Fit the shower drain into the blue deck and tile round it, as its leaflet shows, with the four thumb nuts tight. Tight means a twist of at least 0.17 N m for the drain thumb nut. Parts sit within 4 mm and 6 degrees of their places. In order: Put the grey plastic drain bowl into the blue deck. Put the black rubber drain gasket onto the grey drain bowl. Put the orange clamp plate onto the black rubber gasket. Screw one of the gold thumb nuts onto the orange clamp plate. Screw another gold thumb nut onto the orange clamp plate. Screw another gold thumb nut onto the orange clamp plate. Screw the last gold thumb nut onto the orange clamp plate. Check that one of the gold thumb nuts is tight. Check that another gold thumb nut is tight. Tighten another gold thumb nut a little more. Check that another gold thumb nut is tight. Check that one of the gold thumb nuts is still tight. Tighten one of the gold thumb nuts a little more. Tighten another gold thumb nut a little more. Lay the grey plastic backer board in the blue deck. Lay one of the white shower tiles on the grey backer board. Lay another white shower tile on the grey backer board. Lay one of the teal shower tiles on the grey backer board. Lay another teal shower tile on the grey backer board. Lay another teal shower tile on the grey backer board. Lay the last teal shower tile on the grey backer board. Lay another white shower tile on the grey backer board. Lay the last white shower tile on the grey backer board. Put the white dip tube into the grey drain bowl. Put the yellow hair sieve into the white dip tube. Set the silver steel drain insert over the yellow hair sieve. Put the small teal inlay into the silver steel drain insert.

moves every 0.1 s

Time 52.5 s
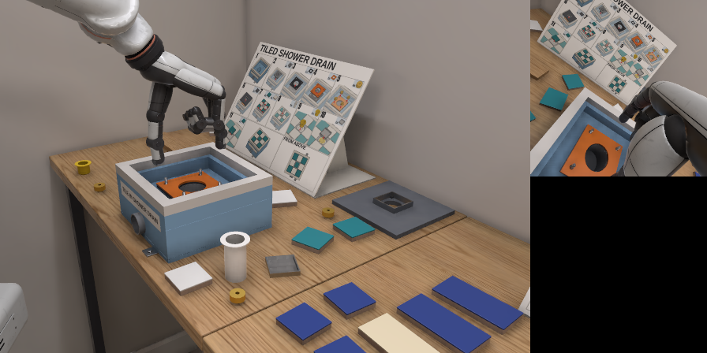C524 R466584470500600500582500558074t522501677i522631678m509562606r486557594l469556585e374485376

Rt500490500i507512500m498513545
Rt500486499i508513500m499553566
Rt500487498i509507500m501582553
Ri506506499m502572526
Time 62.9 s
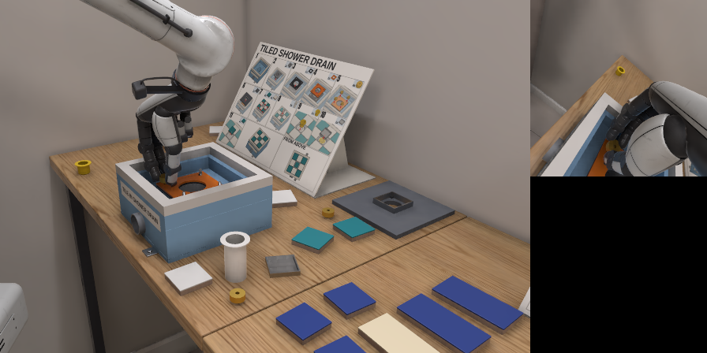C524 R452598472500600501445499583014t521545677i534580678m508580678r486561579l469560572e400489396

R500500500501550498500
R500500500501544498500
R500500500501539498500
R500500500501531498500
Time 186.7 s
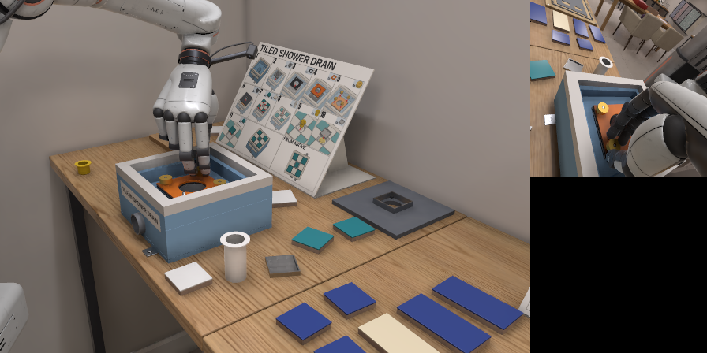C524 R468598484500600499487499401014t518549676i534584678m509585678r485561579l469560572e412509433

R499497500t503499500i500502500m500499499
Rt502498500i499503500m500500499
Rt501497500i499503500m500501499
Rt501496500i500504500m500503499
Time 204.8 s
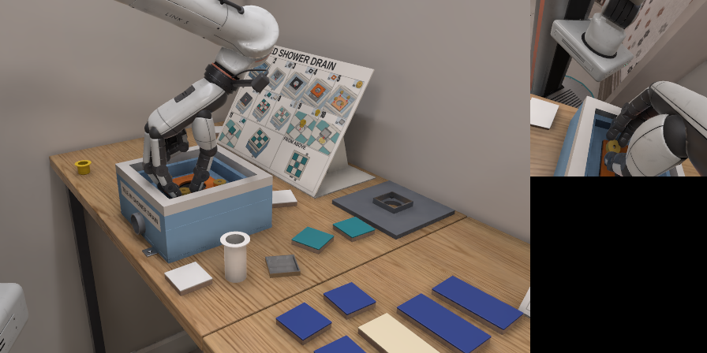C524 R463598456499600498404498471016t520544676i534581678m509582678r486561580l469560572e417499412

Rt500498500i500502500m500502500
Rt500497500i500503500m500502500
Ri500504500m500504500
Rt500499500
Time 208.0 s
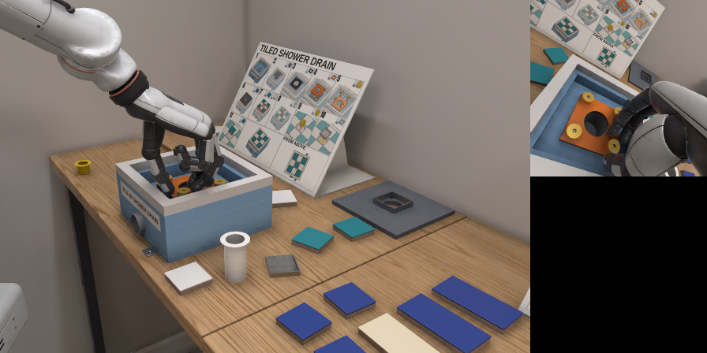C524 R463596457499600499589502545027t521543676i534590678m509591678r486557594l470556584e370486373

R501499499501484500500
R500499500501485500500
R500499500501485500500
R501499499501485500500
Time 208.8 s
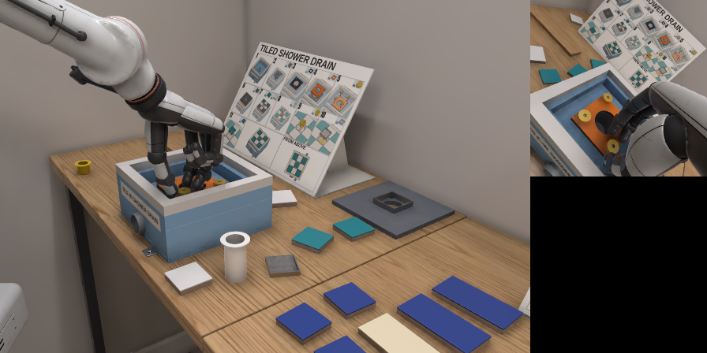C524 R463596456499600500559501581027t521543676i534590678m509590678r486557594l470556584e370486376

R500500500500479500500
R500499500501479500500
R500500500501479501500
R500500500500477501500
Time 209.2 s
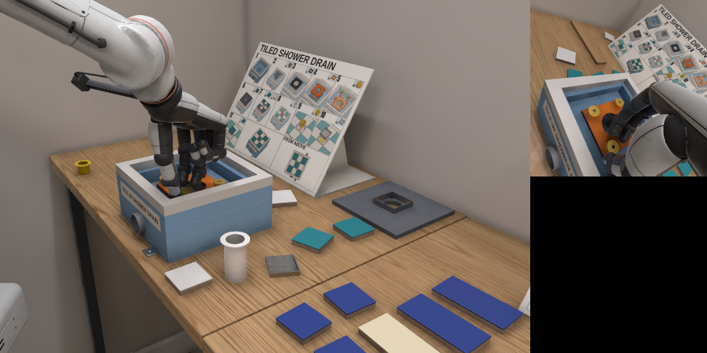C524 R463596457500600500531500595027t521543676i534590678m509590678r486557594l470556584e376485380

R500500499500470501500
R500500499500463501500
R501500499500457501500
R500501500499452501500
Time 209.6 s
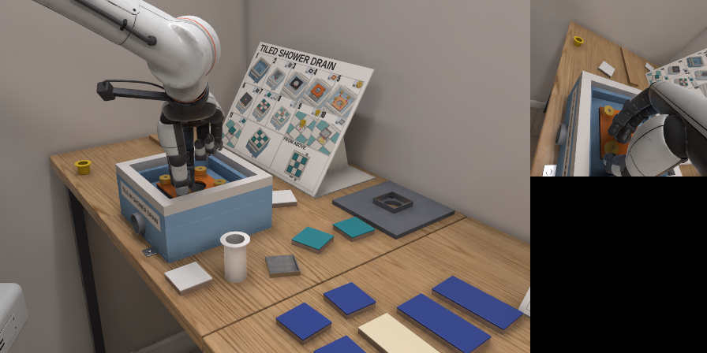C524 R463596457501600501478500597027t521543676i534590678m509590678r486557594l470556584e390486387

R500502499499449502500
R501504499499446502500
R502506499498452502500t500503500i500497500m500496500
R501506499498474502500t500504500i500496500m500495500
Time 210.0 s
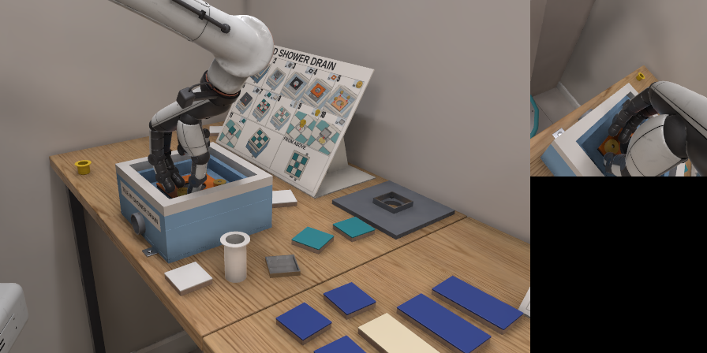C524 R464597457501600502416500554026t521543676i534590678m509590678r486557594l470556584e409492398

R499504499498492502500i500496500m500495500
Rt500504500i500496500m500495500
Rt500499500i500496500m500496500
Ri500496500m500501500
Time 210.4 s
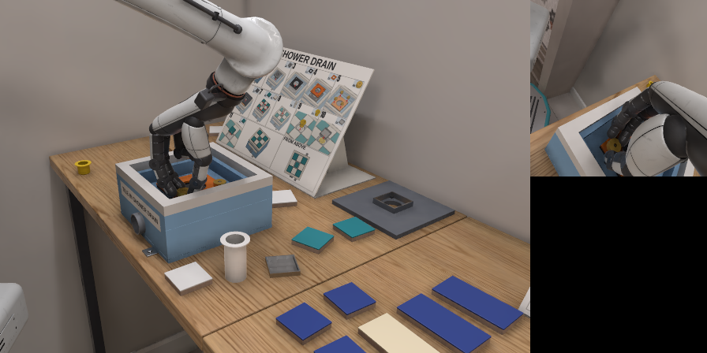C524 R464598456499600501412499548018t521546677i534585678m509585678r486557594l470556584e412493400

Rt500503499i499500500m500499499r500500499
R500500499500507500500t501508498i499499499m500497498r500500496l501500497
R499500499500528500500t501509498i499498499m500495498l501501496
R498499499500547499500t501507499m500496499r500500496
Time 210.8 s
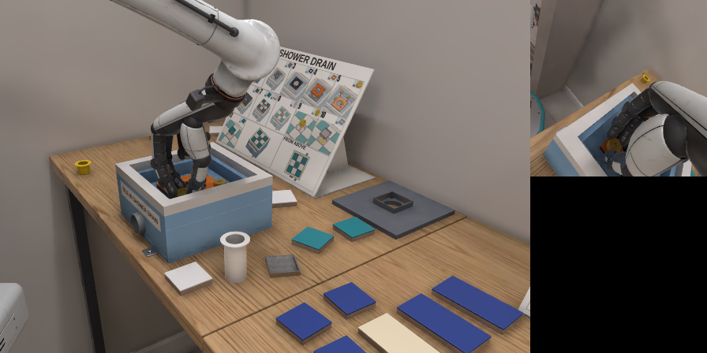C524 R464598456499600500423499563016t521547676i533584678m509584677r486557591l470556582e409492397

R498499499500555499500i499496499m500496499r500500496l501501496
R498499499501554499500t501508498m500495498r500500496
R498499499501550498500t501509497r500500496l500501497
R498499499501545498500r499501496l500501497
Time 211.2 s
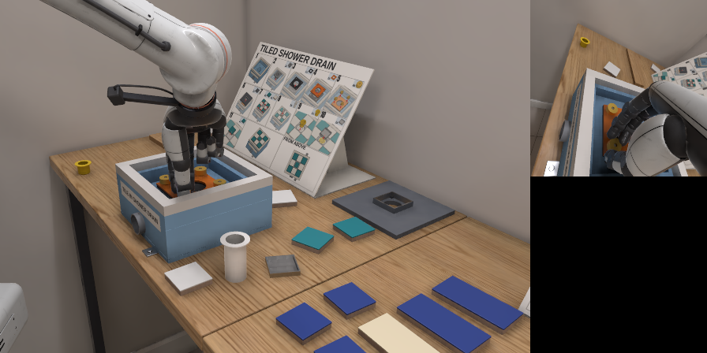C524 R464598456498600499490501599015t521548676i533584678m509584678r487557586l470557578e390486387

R498499500501538498500r499501496l500501497
R498499500501529498500r500501496l500501497
R498499500500523498500
R498499500500522499500m499495498r500502498l500501498
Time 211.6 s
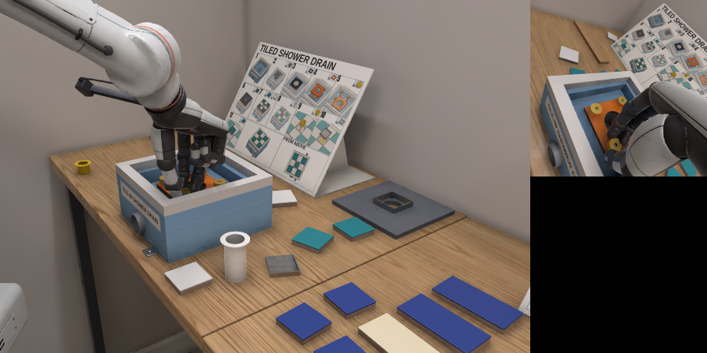C524 R463598456498600500537501593015t521548676i533584678m509584678r486558582l469559574e376485381

R498500500500522499500
R499499500499520499500
R499499500499517499500r499502499
R499500500500515499500
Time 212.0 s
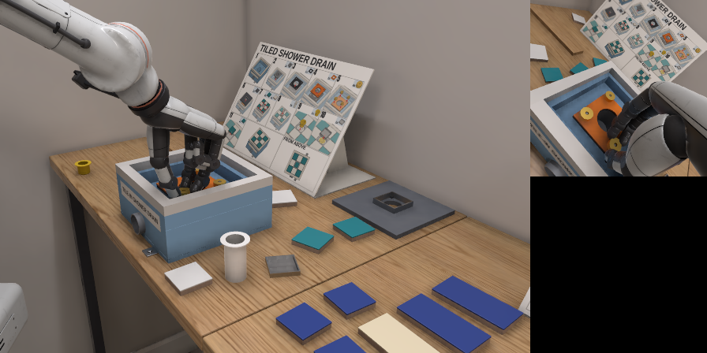C524 R463598456498600500560501580015t521548676i533584678m508584678r486559581l469559573e371486377

R499499500500514499500
R499499500500514499500
R499499500499514499500
R499499500499514500500
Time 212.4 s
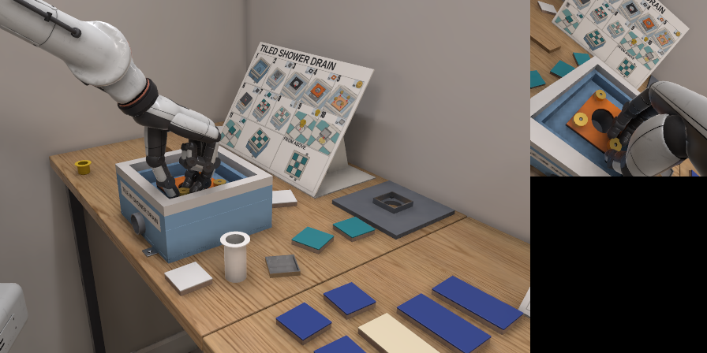C524 R463598456499600500578501562015t521548676i533585678m508584678r486561580l469559573e369486374

R499499501500514500500
R499499501500515500500t500507498r500501499
R499499500499517500500
R499499500499518500500
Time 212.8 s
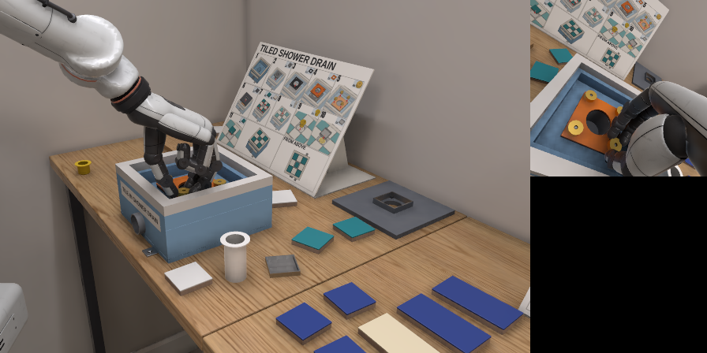C524 R463598456498600501590501543015t521548676i533585678m508585678r486561580l469559573e370486373

R499499501499519500500
R499499500499518500500
R499499500499518500500
R499500501499526500500
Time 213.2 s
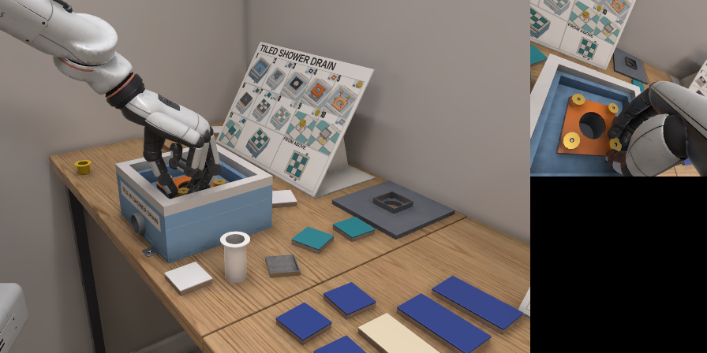C524 R463598456499600501598501519015t521548676i533585678m508585678r486561580l469559572e373486375

R500500501499538500500
R500499501499547500500
R500499501498551501500
R500499500498553501500
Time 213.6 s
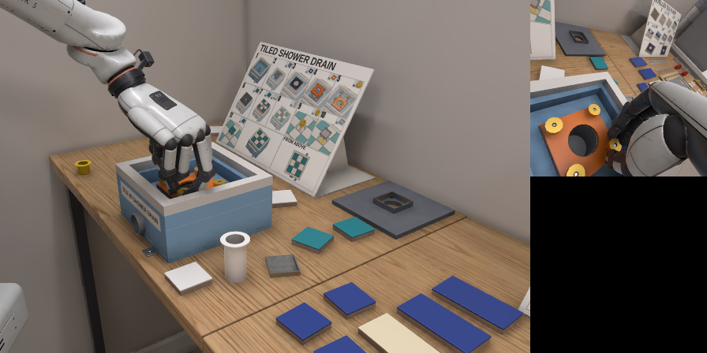C524 R463598457500600501588500452015t520548676i533584678m509584678r486561580l469559572e383485389

R500501499499555502500
R500502499500556502500
R500501499500556502500
R500501499500557502500m500494497
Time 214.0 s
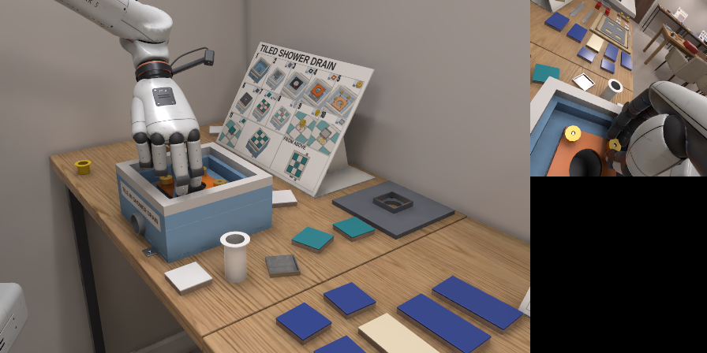C524 R463598457501600500525500403015t521548676i533584678m508584678r486561580l469559572e397491409

R500501499500557502500
R500501499500556502500
R499501499501555502500
R499501499501556502500
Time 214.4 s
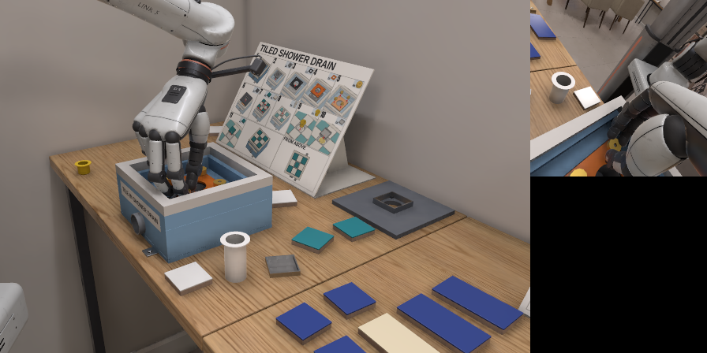C524 R464598457501600499445500417015t520548676i533584678m509584678r486561580l469559572e411498416

R498502499501557501500
R499501499501549500500t500505499i500497499m500497498
R499497499502528500500t500501500i500499500m501499500
R499496499t499500500i500501500m501501500
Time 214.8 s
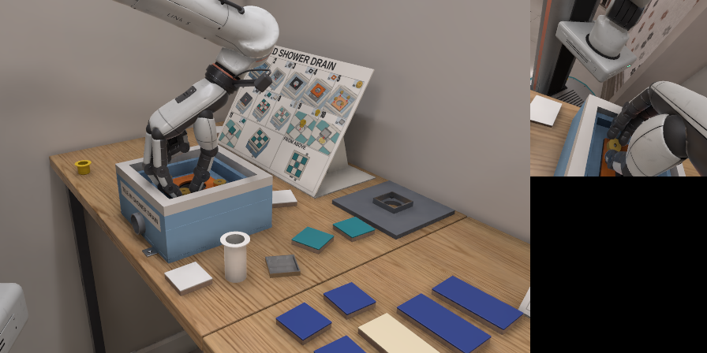C524 R464598457499600498405498469016t520547676i534584678m509585678r486561580l469559572e418500413

R499496499t500499500i500502500m500501500
R499497500t500498500i500503500m500502500
R499498500501500500500t500498500i500503500m500502500
Rm500502500
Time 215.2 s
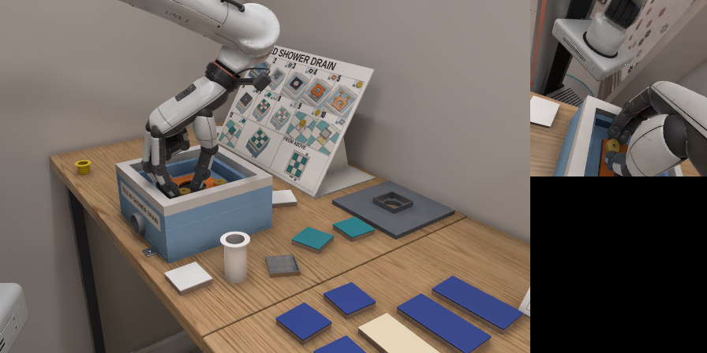C524 R464597457499600500405499470020t520545676i534587678m509587678r486561580l469559572e417499412

R499499499500494500500t501499500i500503500m500504500r500497504l501497504
R499496499500472500500t501499500r500496506l501496505
R498495500500453500500t501498500m500502500r500497510l501498507
R497497501500445499500l500499504
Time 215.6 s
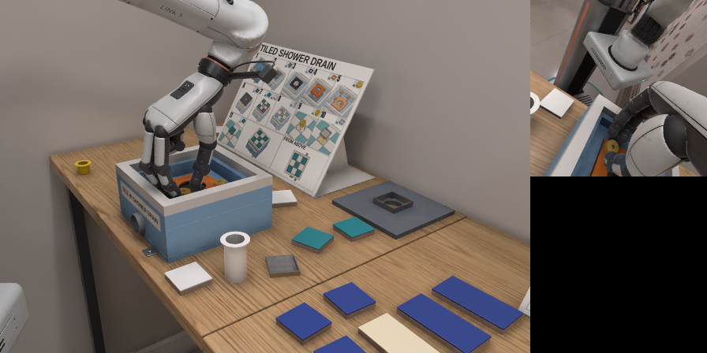C524 R464596457499600501416500446024t521544676i534590678m509589678r486558584l469556577e414499414

R498500500499443499500r500500506l501499503
R498501499499443499500m500504501l500500502
R499501499499444499500m500504501l501500502
R499500500499443499500r500500501l501500502
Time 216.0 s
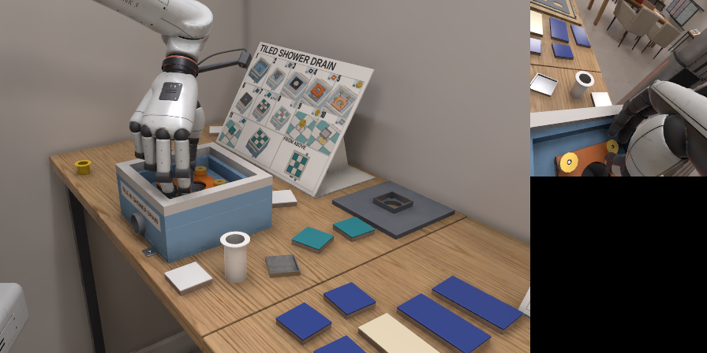C524 R464596457499600501495501400026t521543676i534590678m509591678r486557592l469556581e402494412

R499499500499443499500m499500500r500500501l501500503
R499499500500443499500t500500501m500499500r500500502
R499498500500445499500
R499499499501446499500
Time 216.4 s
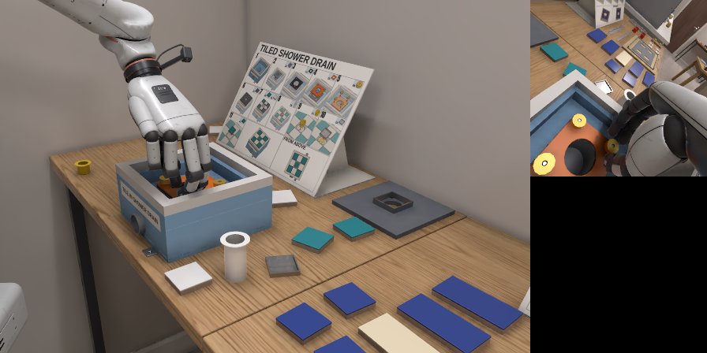C524 R463596457498600499572501430024t521543677i534590678m509587677r486557594l470555584e388487397

R500500499501447499500m500505501
R499500498501449499500
R499499499502451499500m500504501
R499498499502462499500m500501500
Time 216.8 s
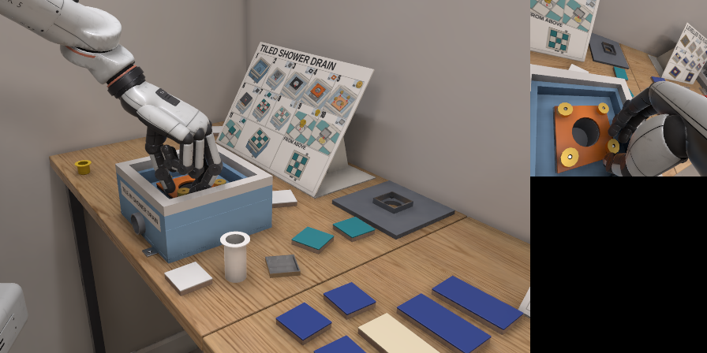C524 R463597457498600498600502500027t521543677i534590678m509591678r486557594l470555584e376485378

R499498499502474499500m500499500
R499499500502480499500
R500499500502481499500
R500499499501482499500
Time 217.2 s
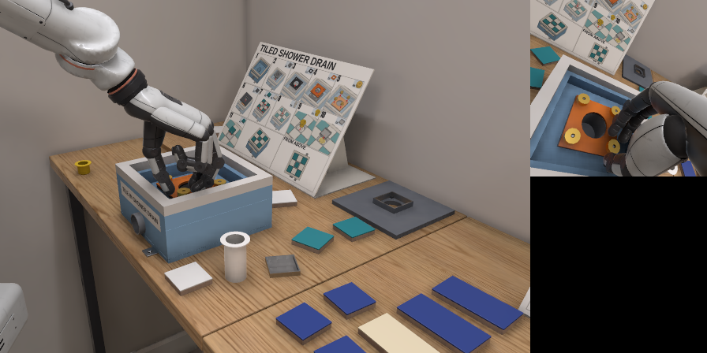C524 R463597457499600499594502535026t521543677i534590678m509591678r486557594l470555584e371486373

R500499499501482500500
R500499499501483500500
R501499499501484500500
R501500499501485500500
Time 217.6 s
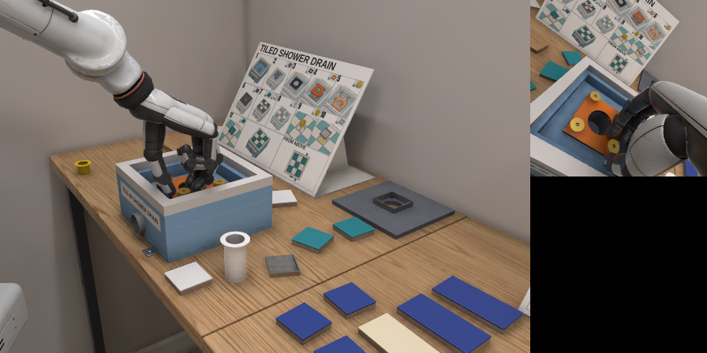C524 R463596456499600499581501558026t521543677i534590678m509591678r486557594l470555584e369486373

R501500500501486500500
R500500500500486500500
R500499500500485500500
R500499500501485500500
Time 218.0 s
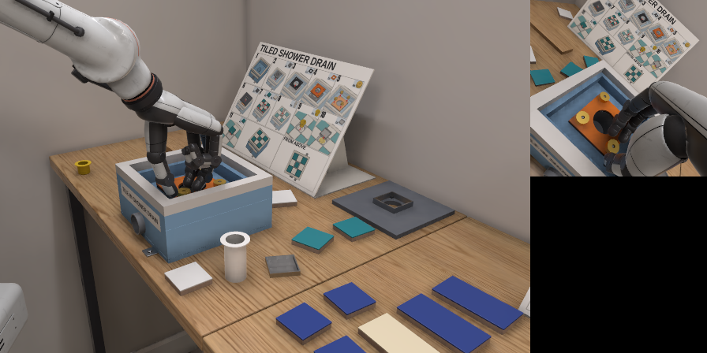C524 R463597456499600499568501573026t521543677i534590678m509591678r486557594l470555584e370486375

R500500500501483500500
R500500499500480501500
R500500500500479501500
R500500500501479501500
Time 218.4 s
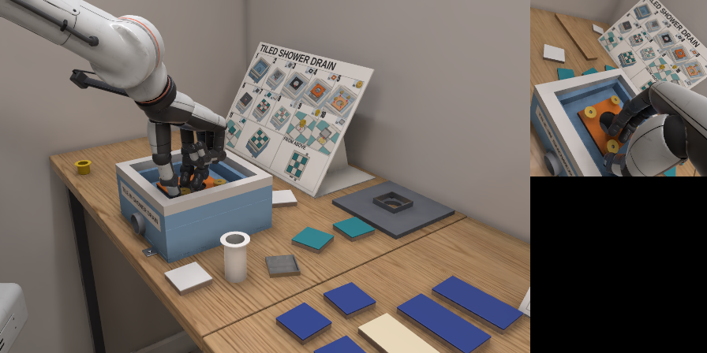C524 R463596457500600499542501591026t521543677i534590678m509591678r486557594l470555584e374485379

R500500500501479501500
R500500499500474501500
R500500499500466501500
R500500499500461501500
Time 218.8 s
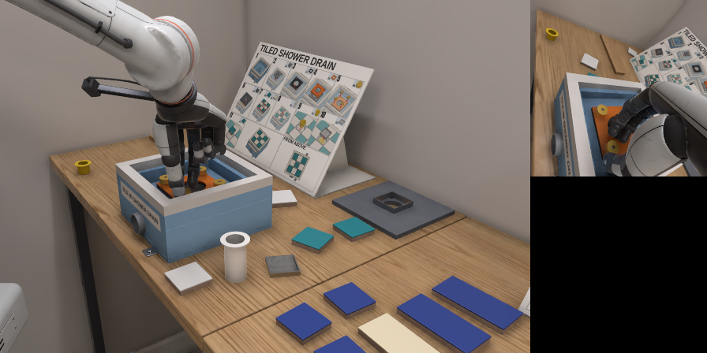C524 R463596457500600500502500600026t521543677i534590678m509591678r486557594l470555584e384485384

R500500500500455501500
R500501499499450501500
R501503499499446502500
R501506499498446502500t500502500i500499500m500499500
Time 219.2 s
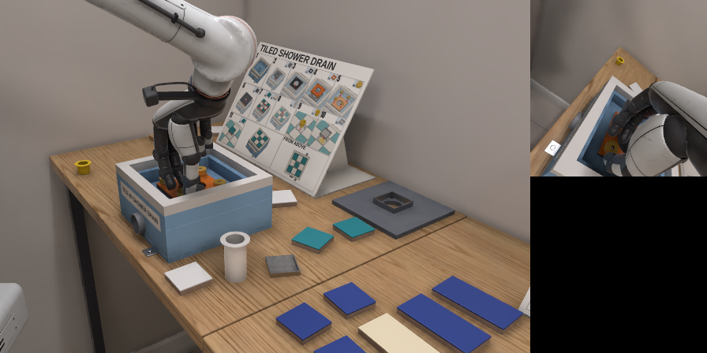C524 R463596456501600501442500582026t521543677i534590678m509591678r486557594l470555584e403489393

R501506499498462502500t500506500i500495500m500495500
R500505499498484502500
Rt500506500i500495500m500495500
R499501499t501500499i500495500m500495500
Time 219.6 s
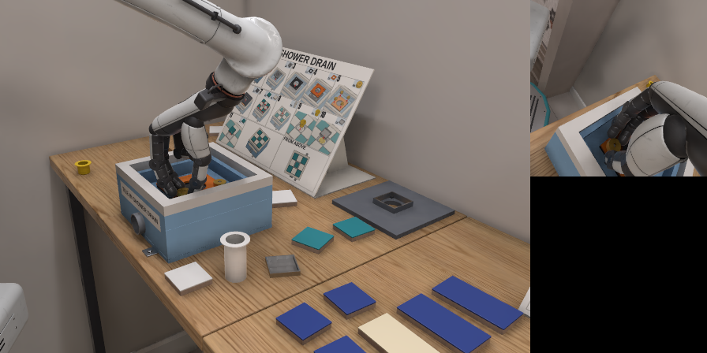C524 R464598456499600501412499548018t520547677i534586678m509586678r486557594l470555584e412493399

Rt501506498i500499499m500499499r500500499
Rt502510497i499498499m500498498r500500496l500501497
Rt502514496i499497498m500497497l501500496
R499500500500517500500r500500496l501501496
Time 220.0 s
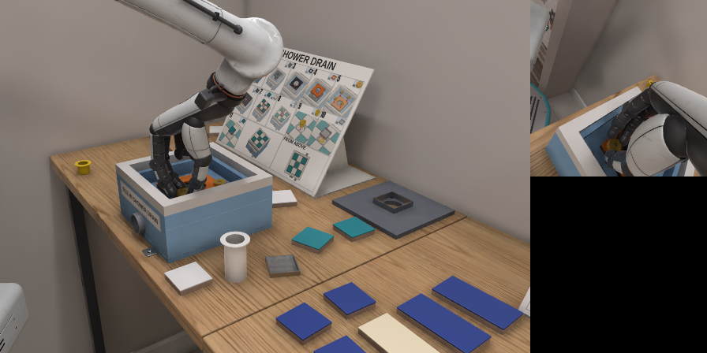C524 R464598456499600500413499549016t521548676i534585678m509585677r486557591l470556582e412493400

R498500500500540500500i499495499r500500496l501501496
R497499499500552499500t501511497r500500496
R497499500500556499500m500496499r500501496l500501497
R497499500501553499500r500501496l500501497
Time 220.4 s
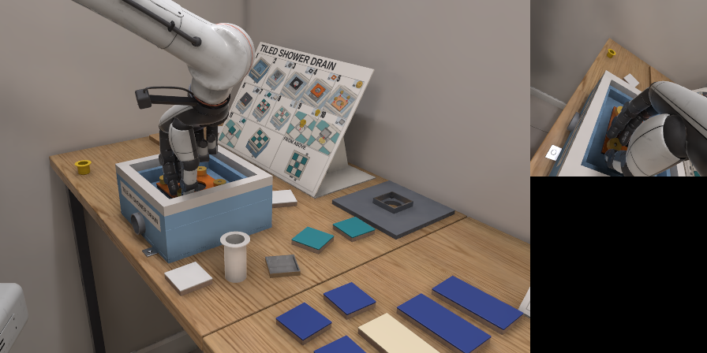C524 R464598456498600498454501589015t521549676i534585678m509585677r486557587l470557578e398487390

R498499500501547498500
R498499500501542498500r499501496l500501497
R498499500501534498500
R498499500501526498500i499496498r499501497l500501497
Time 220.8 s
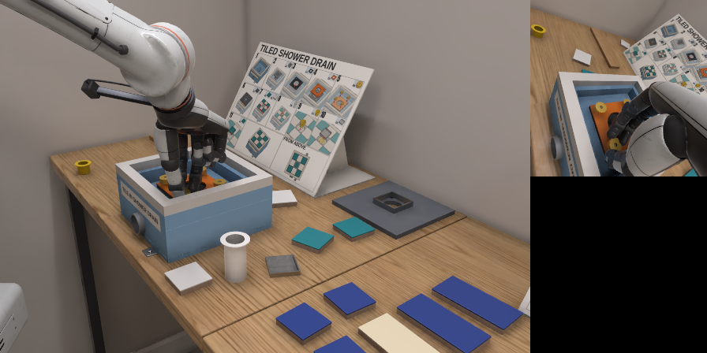C524 R463598456497600500524501597015t520548676i534584678m509585677r486559582l469559574e380485382

R498500500500522498500
R499500500500521498500r500502498
R499499500500522499500
R499499501500520499500
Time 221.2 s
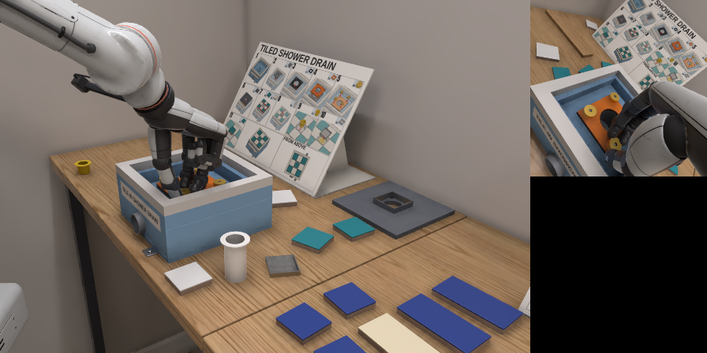C524 R463598456498600500551501586015t521549676i534585678m509585677r486560580l469559572e372485378

R499499501500516499500
R499499501500514499500
R499500501500514499500
R499500501499515499500
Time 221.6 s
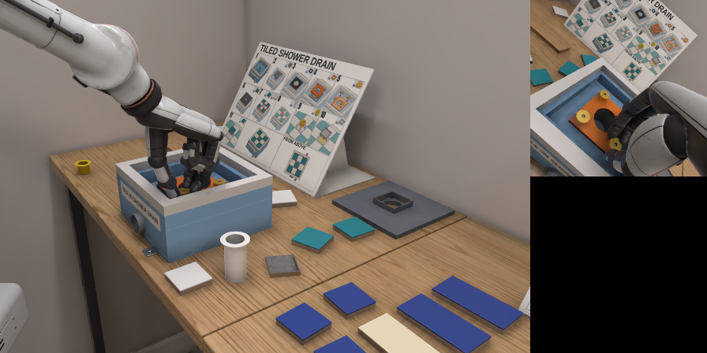C524 R463599456499600500573501569015t521549676i534585678m509585677r486560579l469559572e370486375

R499499501499514500500
R499499501500514500500
R499500501500515500500
R499499501500516499500
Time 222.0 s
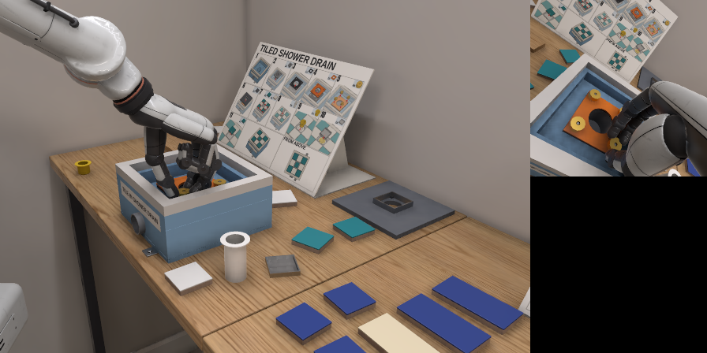C524 R463599456498600500586501551015t520549676i534585678m509586677r486560579l469559572e369486373

R499499501499517499500
R500500501499518500500
R500500501500518500500
R500499501500518500500
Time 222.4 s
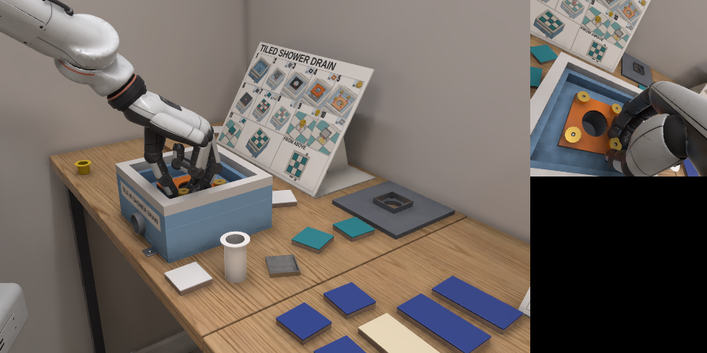C524 R463599456499600500596501527015t521549676i534585678m509585677r486560579l469559572e372486374

R500499501499521500500
R500500501499532500500
R500500501499544500500
R501499501499550500500
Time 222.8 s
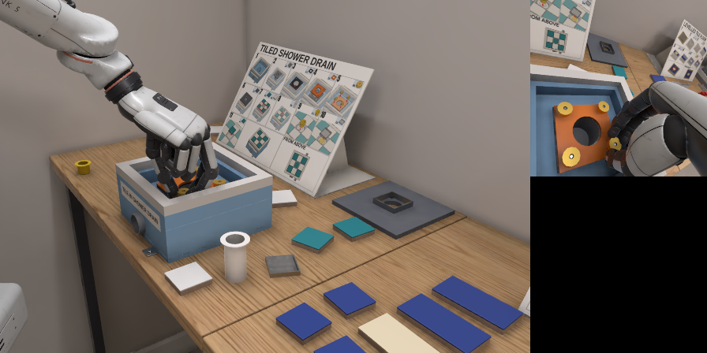C524 R463598456499600501598501480015t521549676i534585678m509585677r486560579l469559572e379485382

R501499501499552501500
R501500500499553501500
R501501499499556501500
R501502499500558502500
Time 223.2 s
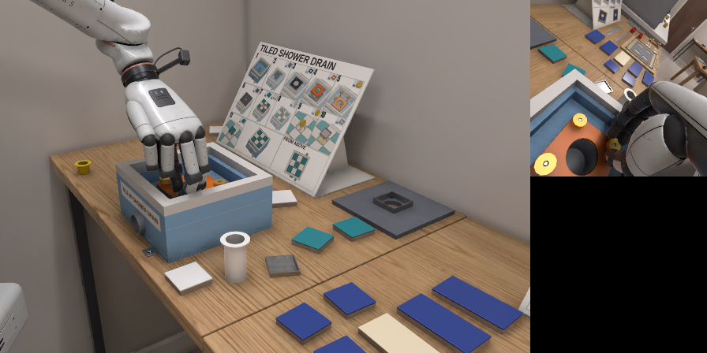C524 R463598457501600500554499416015t521549676i534585677m509585678r486560579l469559572e392488403

R501501499501557502500
R500501498501556502500
R500501498500556502500
R500501498500556502500
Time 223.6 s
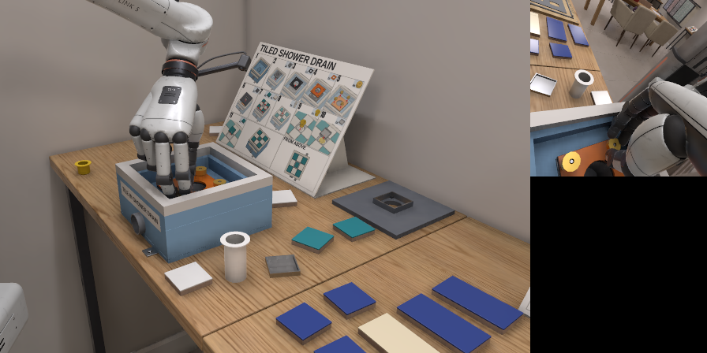C524 R464598457500600500471500404015t521549676i534585677m509585678r486560579l469559572e406496416

R499501498500555501500
R499501498501556501500
R498502498501556500500t501508498
R498499498501541500500t500504499i500498499m500498499
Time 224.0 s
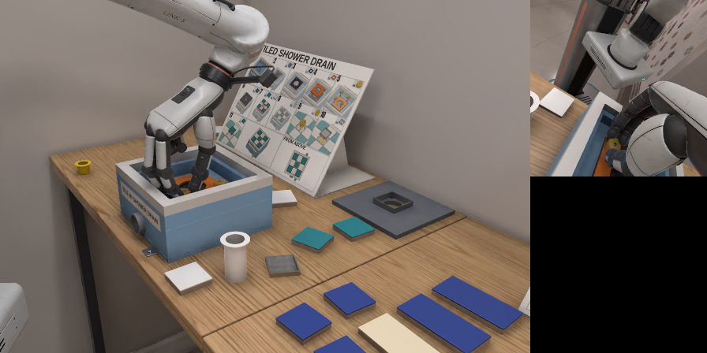C524 R464598457499600498410499456015t521549676i534585677m509585677r486560579l469559572e417500414

R499496498502517500500t499500500i500501500m501500501
R499496499t500500499m501501500
Rt500499500i500502500m500502500
Rt500498499i500503500m500503499
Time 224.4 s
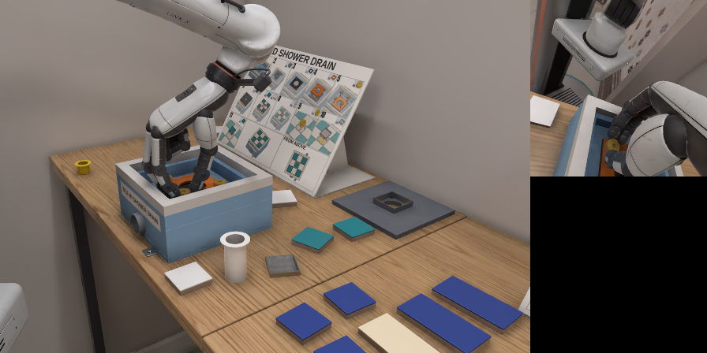C524 R464597457499600500405499470018t521547676i534586677m510586678r486560579l469559572e417499412

Rt500497500i500504500m500504500
Rt500497500i500502500r500499501l500499501
R498497499500484500500r500500505l501498505
R498495499500461500500t501498501i500500501m499500500r500498505l500498504
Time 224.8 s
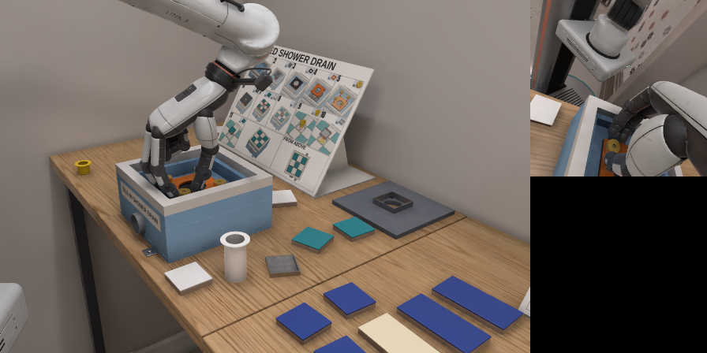C524 R464597456499600500405499467024t520545676i534589677m510590678r486560580l469559573e417499412

R498496501500447499500m499501500r500498510l501498508
R498499500499444499500
R498501499499444499500m500504501l501499505
R498502499499443499500m500505502
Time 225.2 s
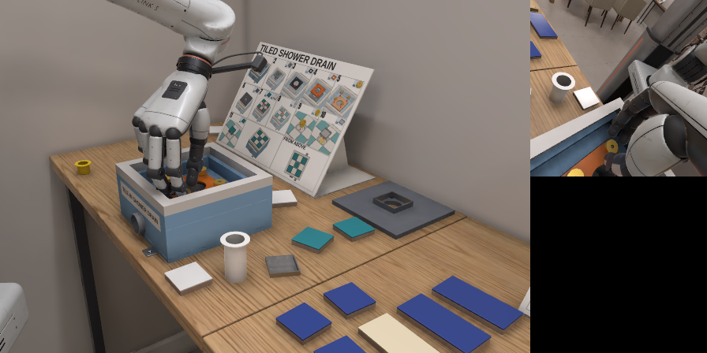C524 R464596457499600501464501407024t521543677i534589678m509588677r486558591l469556581e407496415

R499501500499444499500m500505502
R499499500499444499500i500501500m500501501r500500501l500500501
R499499500500444499500m500499500r500500502l500500502
R499499500500443499500m500498499
